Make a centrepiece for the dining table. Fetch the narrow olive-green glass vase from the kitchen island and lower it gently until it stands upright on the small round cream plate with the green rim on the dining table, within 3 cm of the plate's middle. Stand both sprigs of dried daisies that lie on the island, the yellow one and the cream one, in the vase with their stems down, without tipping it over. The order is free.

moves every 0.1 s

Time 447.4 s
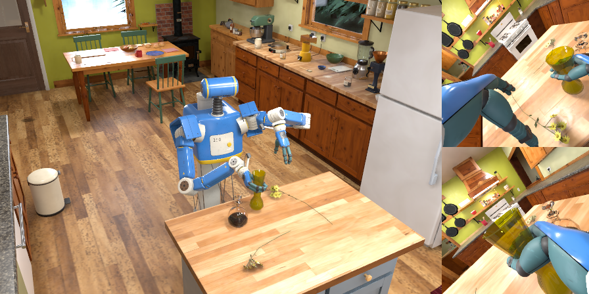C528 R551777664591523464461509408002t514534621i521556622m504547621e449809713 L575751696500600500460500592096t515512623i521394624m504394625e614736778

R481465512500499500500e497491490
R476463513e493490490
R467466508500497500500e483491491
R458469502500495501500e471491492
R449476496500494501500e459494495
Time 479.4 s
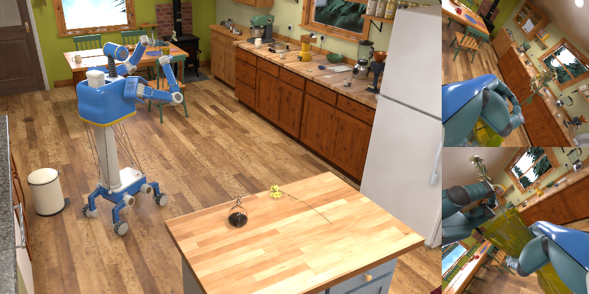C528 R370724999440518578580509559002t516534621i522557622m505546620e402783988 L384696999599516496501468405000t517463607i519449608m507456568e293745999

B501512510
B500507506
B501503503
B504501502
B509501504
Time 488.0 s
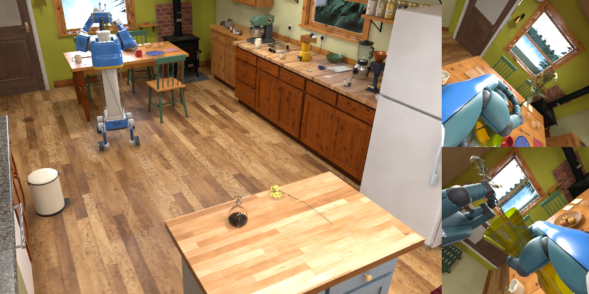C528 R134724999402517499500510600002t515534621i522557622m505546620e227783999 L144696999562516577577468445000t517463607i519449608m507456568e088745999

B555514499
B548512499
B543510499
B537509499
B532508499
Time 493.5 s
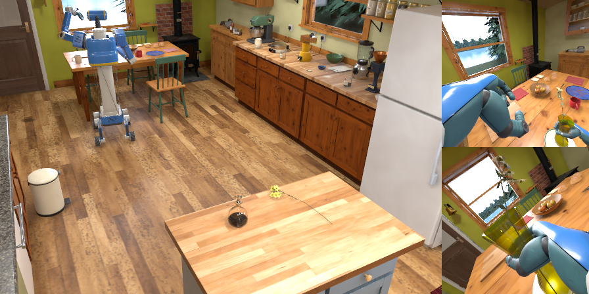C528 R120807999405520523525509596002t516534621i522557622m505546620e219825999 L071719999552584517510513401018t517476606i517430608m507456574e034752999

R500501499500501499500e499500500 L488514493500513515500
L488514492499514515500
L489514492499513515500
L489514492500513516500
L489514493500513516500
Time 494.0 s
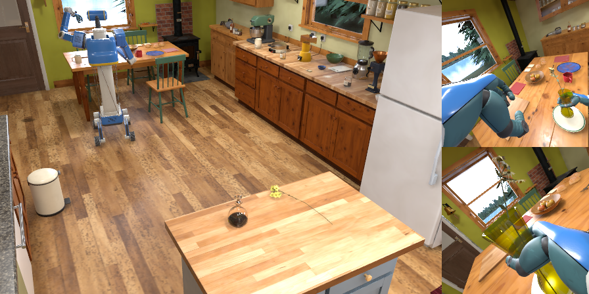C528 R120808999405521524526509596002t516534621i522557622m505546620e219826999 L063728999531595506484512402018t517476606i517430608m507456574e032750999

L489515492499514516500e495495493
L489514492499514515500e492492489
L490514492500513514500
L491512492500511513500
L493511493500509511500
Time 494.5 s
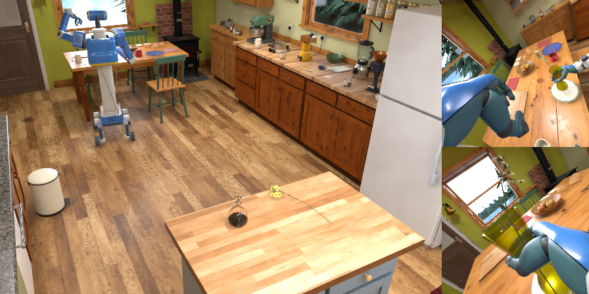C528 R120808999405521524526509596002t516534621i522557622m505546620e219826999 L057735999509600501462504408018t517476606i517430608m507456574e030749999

L495506496500506507500e496496494
L498502498500503503500
L500498498500501501500
hold
hold
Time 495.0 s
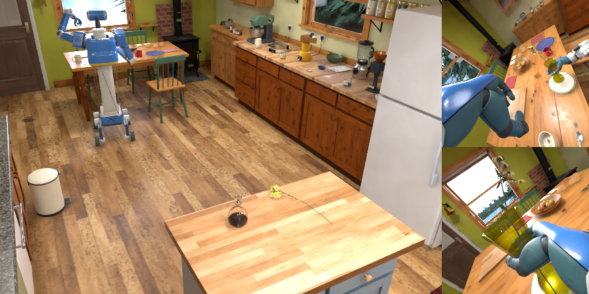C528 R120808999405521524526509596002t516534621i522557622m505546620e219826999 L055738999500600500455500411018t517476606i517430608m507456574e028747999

hold
hold
R502497499 L502498498
R502497500
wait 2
R501498499 L501499499
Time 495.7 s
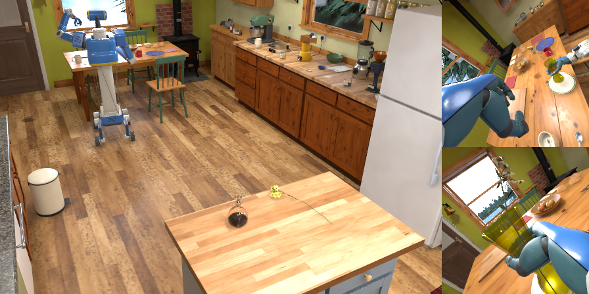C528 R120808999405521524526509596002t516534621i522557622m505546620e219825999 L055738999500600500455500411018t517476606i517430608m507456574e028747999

hold
R501499499
R501507499499500500500
R501516499
R501521499499500500500
R502520499499500500500t504527489i498489497m500496498
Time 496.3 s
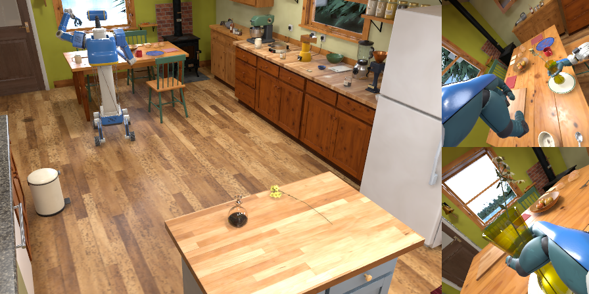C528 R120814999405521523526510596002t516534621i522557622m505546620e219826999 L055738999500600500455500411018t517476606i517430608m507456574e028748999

R502515499
R501510499
R500505499
R501505499
R501505499i500487496
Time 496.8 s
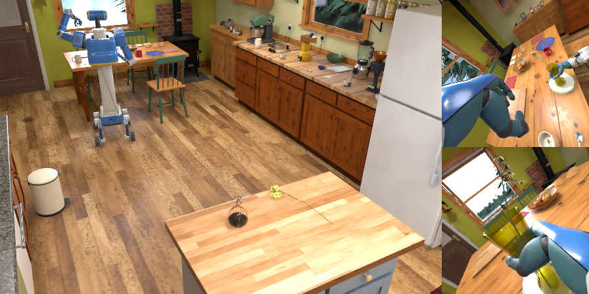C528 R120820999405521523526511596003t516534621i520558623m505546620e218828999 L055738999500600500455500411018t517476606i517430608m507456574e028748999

R501505499
hold
hold
hold
hold
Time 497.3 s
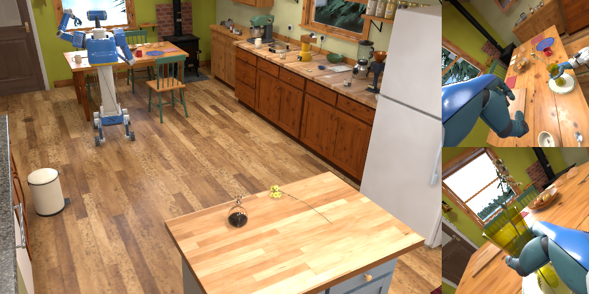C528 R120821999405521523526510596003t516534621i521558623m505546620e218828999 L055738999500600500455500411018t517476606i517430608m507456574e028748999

hold
R502504500
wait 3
Rt502522492i500489496m500497498
Rt501509498i500496499m500499500
Rt500499500i500501500m500501500
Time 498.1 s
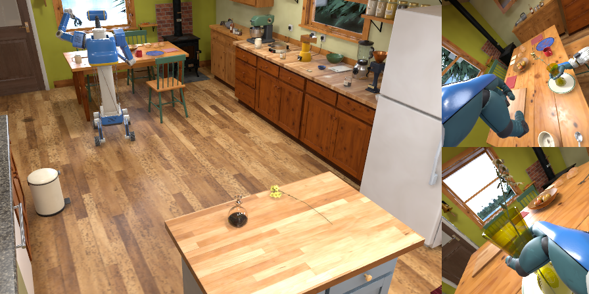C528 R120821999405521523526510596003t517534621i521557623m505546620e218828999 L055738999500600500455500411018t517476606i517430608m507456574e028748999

Rt500498500i499504501m500503500
Rt500497500i499505501m500505500
Rt499485501i500518501m500526503
Rt499471502i500534501m500538505
Rt499465500i500528501
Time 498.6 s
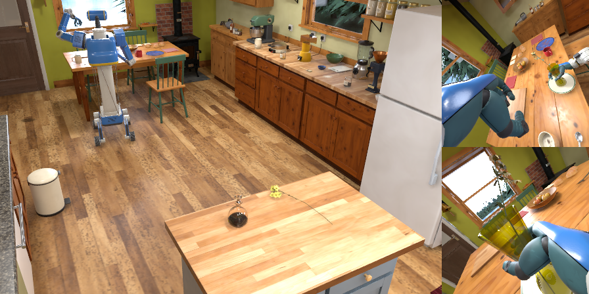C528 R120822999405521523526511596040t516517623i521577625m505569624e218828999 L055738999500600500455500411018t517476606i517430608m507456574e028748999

Rt499478500i500515500m499521502
Rt499495500m499510500
Rt500505501m499506500
Rt500505501
hold
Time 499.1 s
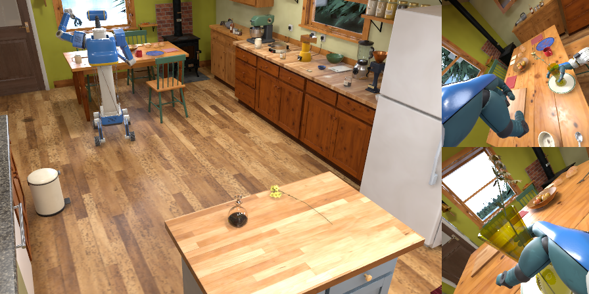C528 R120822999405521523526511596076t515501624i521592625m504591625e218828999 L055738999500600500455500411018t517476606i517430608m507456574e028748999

hold
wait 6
R502499499
R511499496
R523499493e523497495
R532498491e530494492
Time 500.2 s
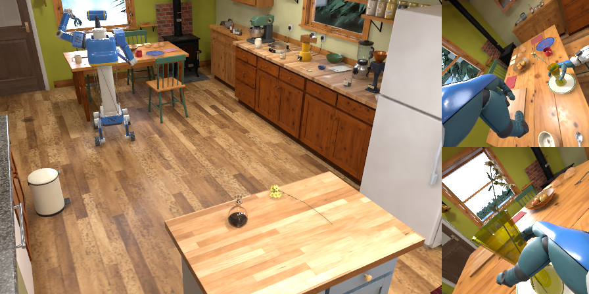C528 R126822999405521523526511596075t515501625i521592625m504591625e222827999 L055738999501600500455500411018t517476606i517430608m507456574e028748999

R534498491e531493491
R532497491e529492490 L502498499
R532497492e530490490
R533494491e531488490
R534490491e533485491
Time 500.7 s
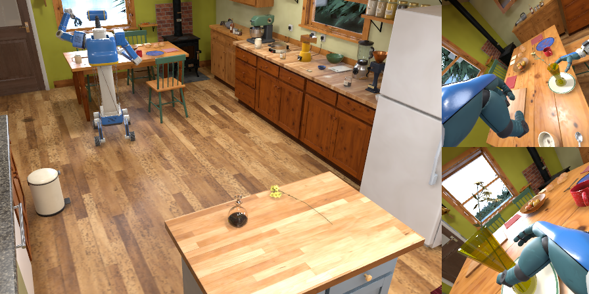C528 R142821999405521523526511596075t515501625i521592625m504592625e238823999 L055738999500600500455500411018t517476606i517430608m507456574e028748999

R535478493500499499500e539476500
R534464496499497497500e544464511
R528453500499495494500e544452525
R520447503499494491500e541441535
R514444505498493490500e535433538
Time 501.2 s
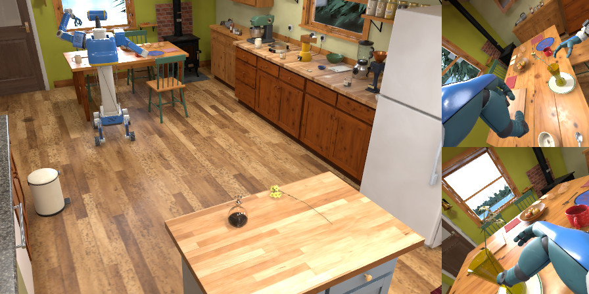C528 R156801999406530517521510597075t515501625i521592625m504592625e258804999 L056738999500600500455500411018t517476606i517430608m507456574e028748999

R513442506498493490500e530426535
R511442505498492491500
R509441504499492490500
R507441503498492490500
R504441503498493490500
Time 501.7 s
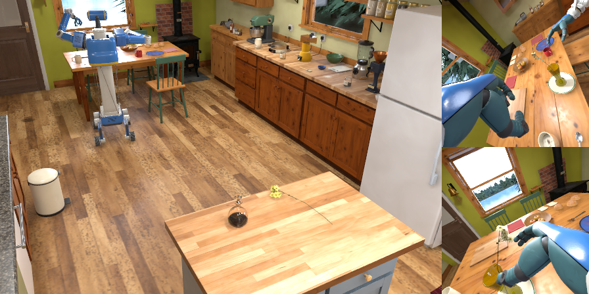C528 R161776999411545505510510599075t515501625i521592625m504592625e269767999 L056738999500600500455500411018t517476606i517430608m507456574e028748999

R503441502498493490500
R502441501498492490500
R502442501498492490500
R502446501498492490500
R501455500498494492500
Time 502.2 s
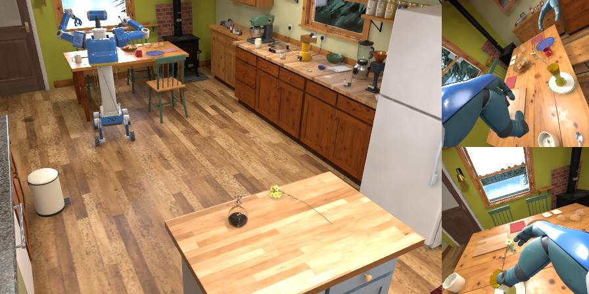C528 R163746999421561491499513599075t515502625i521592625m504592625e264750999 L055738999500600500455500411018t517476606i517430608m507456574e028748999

R501465500499495494500
R500480499
R500491499500499499500
hold
hold
hold
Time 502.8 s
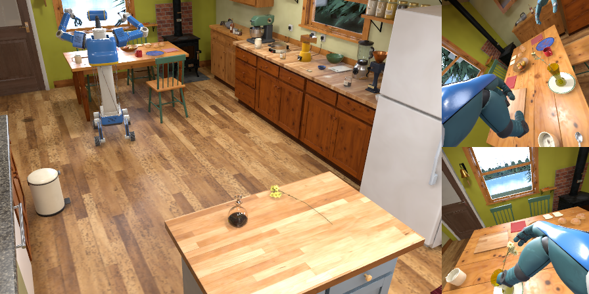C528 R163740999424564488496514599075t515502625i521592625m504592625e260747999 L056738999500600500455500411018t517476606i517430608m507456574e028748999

hold
hold
R500499498
hold
R499499498
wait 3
B499500500
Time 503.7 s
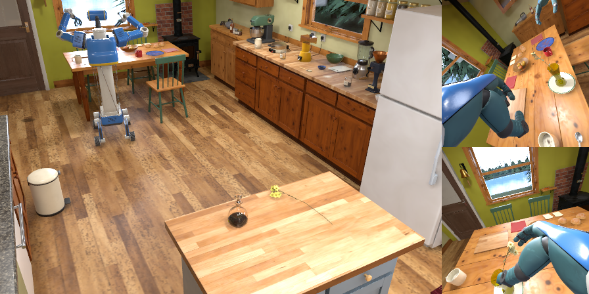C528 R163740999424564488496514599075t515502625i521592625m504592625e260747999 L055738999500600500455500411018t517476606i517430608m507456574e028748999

B496500502
B492500504
B487501506
B482501507
B477501509
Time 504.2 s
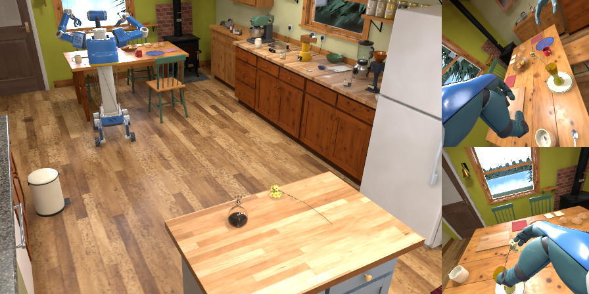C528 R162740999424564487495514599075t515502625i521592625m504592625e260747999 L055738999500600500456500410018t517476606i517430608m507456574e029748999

B472501512
B468501514
B463501516
B459501517
B455501519
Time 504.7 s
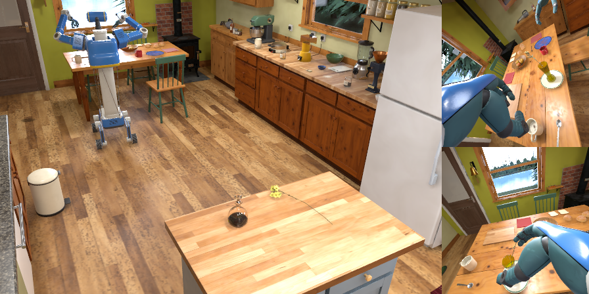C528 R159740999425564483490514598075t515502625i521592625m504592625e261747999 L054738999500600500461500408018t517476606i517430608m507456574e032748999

B451501521
B447501523
B443501524
B439501526
B437502527
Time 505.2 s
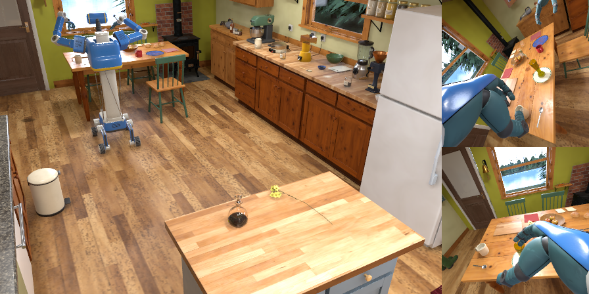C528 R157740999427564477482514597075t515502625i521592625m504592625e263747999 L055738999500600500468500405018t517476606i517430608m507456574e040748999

B434502529
B432501529
B429501530
B426501532
B425501532
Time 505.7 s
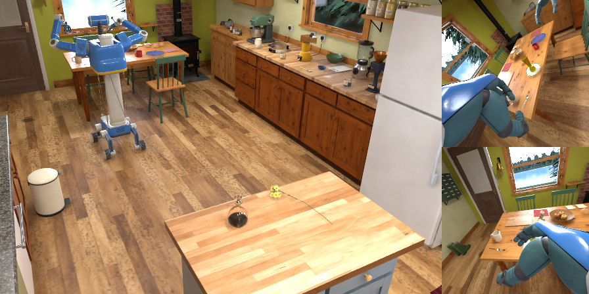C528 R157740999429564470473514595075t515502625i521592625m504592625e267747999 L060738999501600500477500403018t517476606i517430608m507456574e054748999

B424501533
B423501533
B421501534
B419501534
B420501535
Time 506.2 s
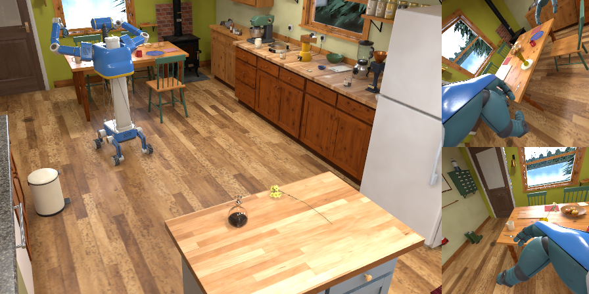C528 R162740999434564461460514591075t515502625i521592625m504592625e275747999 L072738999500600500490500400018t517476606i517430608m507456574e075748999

B419501535
B419501535
B420502534
B420501534
B422501533
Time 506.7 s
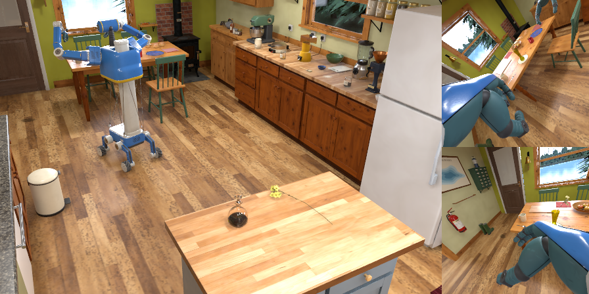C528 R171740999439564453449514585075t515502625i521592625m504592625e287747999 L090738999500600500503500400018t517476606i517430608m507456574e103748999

B424501533
B425501532
B426501532
B428501531
B432501529
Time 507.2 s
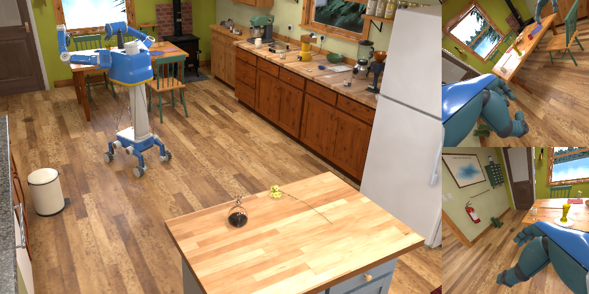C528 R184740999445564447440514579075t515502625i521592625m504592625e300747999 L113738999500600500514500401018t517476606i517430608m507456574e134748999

B435501528
B437502527
B440502526
B444501524
B446501523
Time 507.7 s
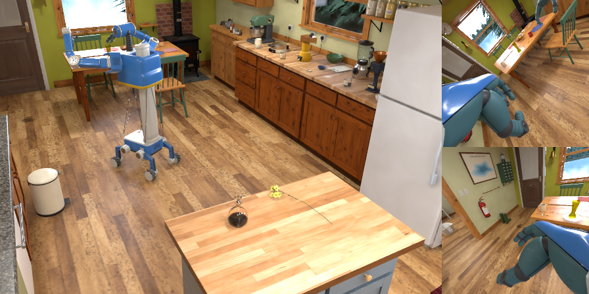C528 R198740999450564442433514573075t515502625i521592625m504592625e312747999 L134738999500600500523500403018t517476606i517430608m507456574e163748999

B451501521
B455501519
B460501517
B464501515
B468501514
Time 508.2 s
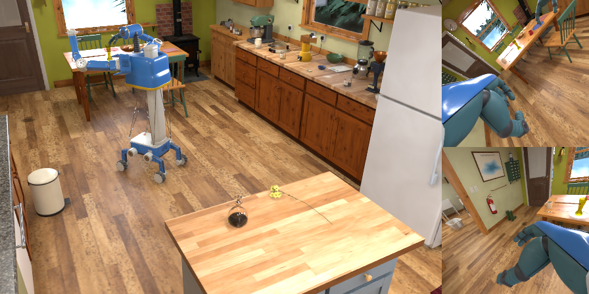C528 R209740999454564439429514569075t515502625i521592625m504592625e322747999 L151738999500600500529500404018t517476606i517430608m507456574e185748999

B473501512
B477501510
B482501508
B487501506
B492500503
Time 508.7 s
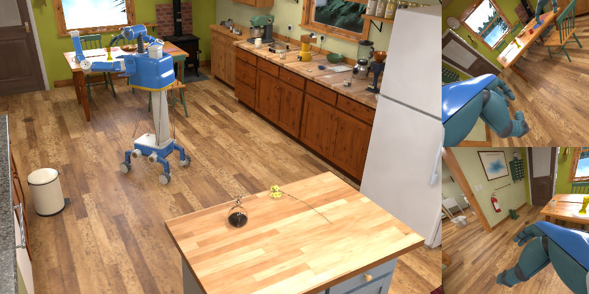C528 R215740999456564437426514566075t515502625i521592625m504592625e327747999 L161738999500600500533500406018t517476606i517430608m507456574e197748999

B496500502
B498503503
B496508508
B493514513
B490520520
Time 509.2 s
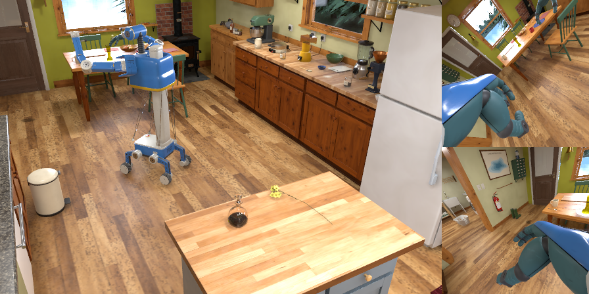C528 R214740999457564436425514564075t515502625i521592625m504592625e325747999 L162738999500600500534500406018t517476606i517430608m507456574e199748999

B486526526
B482532531
B479537537
L502498497500500500500 B477542542
B474545547
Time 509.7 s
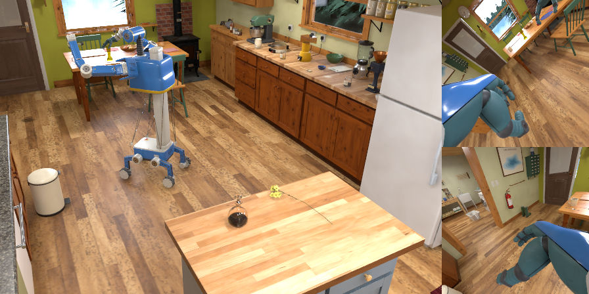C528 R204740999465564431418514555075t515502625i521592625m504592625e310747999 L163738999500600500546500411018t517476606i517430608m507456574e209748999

B471550551
B468554555
B466557558
B464560562
R503497497 B463562564
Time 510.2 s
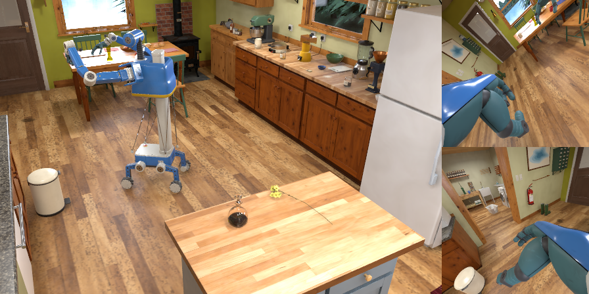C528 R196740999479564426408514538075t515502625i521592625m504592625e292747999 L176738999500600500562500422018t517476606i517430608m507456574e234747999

L502498499 B461565567
B461565567
B460567569
B459567570
B459567570
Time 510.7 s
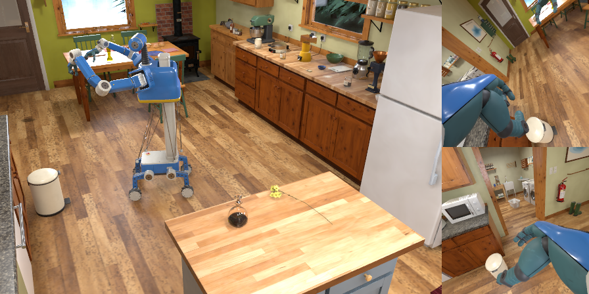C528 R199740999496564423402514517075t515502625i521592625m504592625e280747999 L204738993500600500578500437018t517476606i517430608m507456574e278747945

B460566569
B461565567
B462564565
B463562563
B465559561
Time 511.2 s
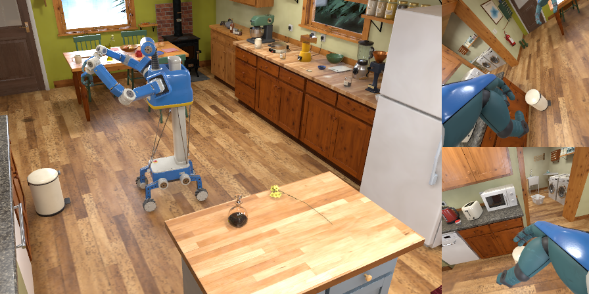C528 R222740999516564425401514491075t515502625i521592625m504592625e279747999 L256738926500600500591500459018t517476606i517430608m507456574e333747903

B467555557
B470552553
B472548549
B475544545
B478539540
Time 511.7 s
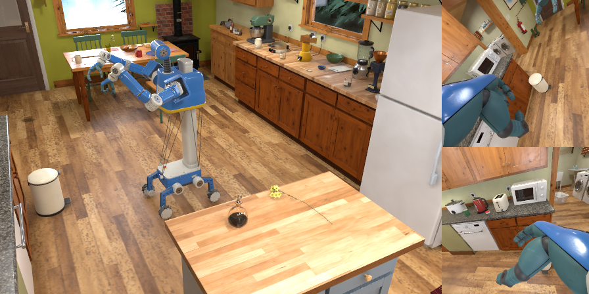C528 R250740985529564429405514473075t515502625i521592625m504592625e287747999 L303738887500600501597500477018t517476606i517430608m507456574e382747880

B481534535
B484529530
B487524524
B490518518
B493512512
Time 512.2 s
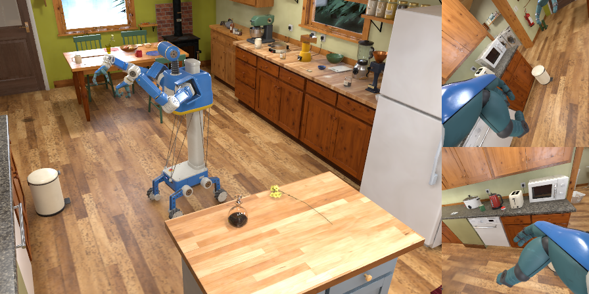C528 R268740963536564433408514464075t515502625i521592625m504592625e293747999 L330738871500600500599500487018t517476606i517430608m507456574e409747871

B497506506
B501503503
B505504506
B509509511
B514515516
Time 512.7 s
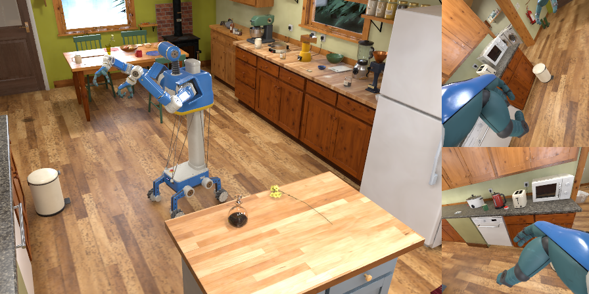C528 R269740958538564433409514461075t515502625i521592625m504592625e293747999 L333737868500600500599500489018t517476606i517430608m507456574e414747868

B519521521
B523525527
B527529533
B530533537
B534537541
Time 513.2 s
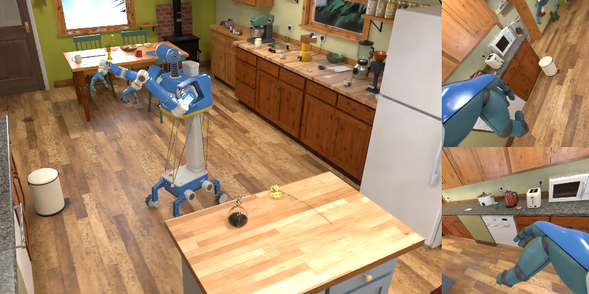C528 R275740924545564438413514452075t515502625i521592625m504592625e286747999 L348738841500600500600500500018t517476606i517430608m507456574e428748851

B537541545
B540544549
B542548553
B544551556
B546553558
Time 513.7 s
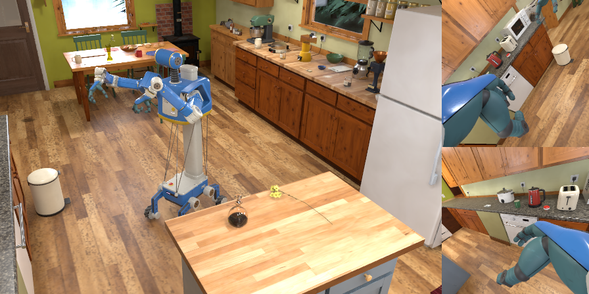C528 R290740870555564446423514438075t515502625i521592625m504592625e281747985 L377738801500600500599500517018t517476606i517430608m507456574e454748825

B549556561
B550557562
B551559565
B551559565
B552560565
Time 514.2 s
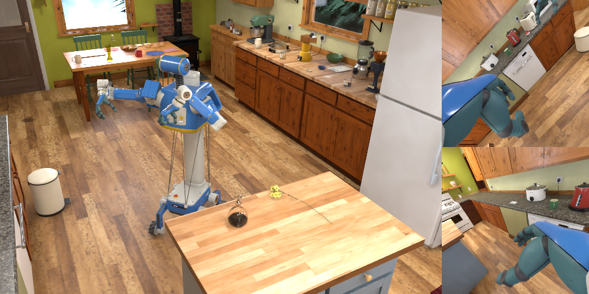C528 R324740807566564460439514422075t515502625i521592625m504592625e290747916 L424738759500600500592500539018t517476606i517430608m507456574e494747799

B551559564
B551559564
B550557563
B549556561
B547553559
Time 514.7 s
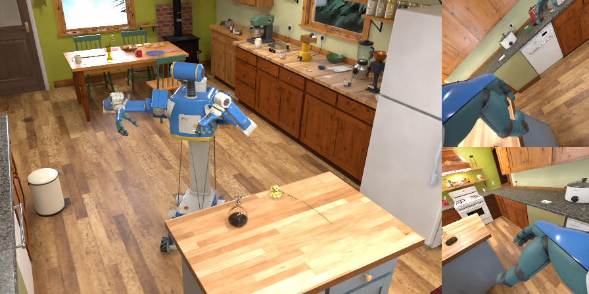C528 R371740752573564476458514410075t515502625i521592625m504592625e313747852 L479738727500600500581500558018t517476606i517430608m507456574e538747782

B545551557
L501498503 B542548554
B539545549
B538542546
B534538542
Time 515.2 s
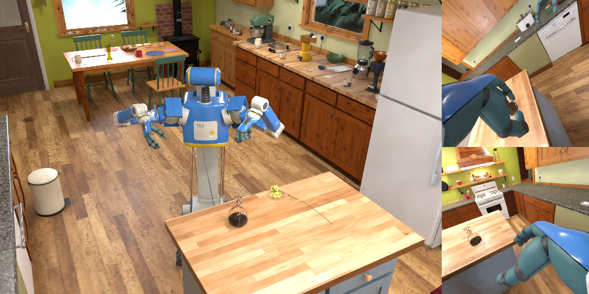C528 R419740716576564490475514404075t515502625i521592625m504592625e343747804 L529738712500600500569500572018t517476606i517430608m507456574e577747777

B531534538
B527529533
B523524527
B518520523
B514515517
